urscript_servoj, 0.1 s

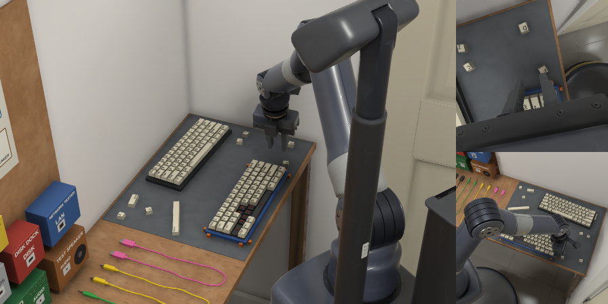R joints 13 47 81 -12 43 50, 567 -145 67, 12 -17 -98, -82 -58 0, 28. Torso joints 497. Base. Camera -745 835 1252, 68 -43 -59, -54 -84 -2
servoj([0.2220, 0.8266, 1.4182, -0.2023, 0.7509, 0.8720])
rq_move(190)
set_torso([0.497])
set_base([0.000, 0.000, 0.0000])

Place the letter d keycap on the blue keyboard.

servoj([0.2943, 0.9235, 1.2683, -0.1995, 0.7696, 0.7574])
set_base([0.000, 0.000, -0.0002])
